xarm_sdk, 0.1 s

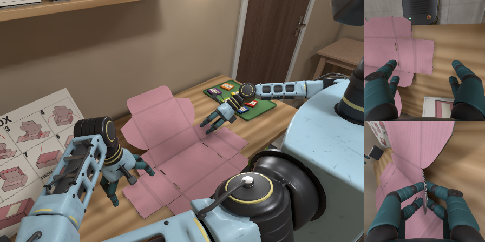R 504 -142 44, 26 77 -58, 58 -61 -54, 0, tips 18 -6 127, 19 6 128, -19 5 128, -19 -7 128. L 413 257 116, 0 -24 -97, 1 97 -24, 106, tips 19 61 131, 19 -61 131, -19 -61 132, -19 61 131. Base. Camera 7 426 659, 59 -52 -61, -66 -75 1
right.set_servo_cartesian([504.2, -142.1, 43.9, -137.2, -37.4, 14.6])
right.set_gripper_position(0)
right.move_thumb(18.3, -6.4, 127.2)
right.move_index(18.6, 6.5, 128.5)
right.move_middle(-18.6, 5.5, 127.7)
right.move_ring(-18.6, -7.2, 128.2)
left.set_servo_cartesian([413.2, 256.6, 116.0, -165.8, 0.1, 179.7])
left.set_gripper_position(806)
left.move_thumb(18.5, 61.1, 131.3)
left.move_index(18.6, -61.0, 131.1)
left.move_middle(-18.6, -61.0, 131.6)
left.move_ring(-18.6, 60.9, 131.3)
base.move(0.0, 0.0, 0.0)

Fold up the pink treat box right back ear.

right.set_servo_cartesian([497.9, -146.6, 40.3, -137.9, -58.1, 23.7])
right.move_thumb(18.3, 8.3, 118.7)
right.move_index(18.6, -21.6, 107.5)
right.move_middle(-18.6, -20.9, 109.8)
right.move_ring(-18.6, 21.0, 109.4)
left.set_servo_cartesian([413.2, 256.6, 115.8, -165.9, 0.1, 179.8])
left.set_gripper_position(805)
left.move_index(18.6, -60.7, 131.2)
left.move_ring(-18.6, 60.7, 131.3)
base.move(0.0, 0.1, 0.0)
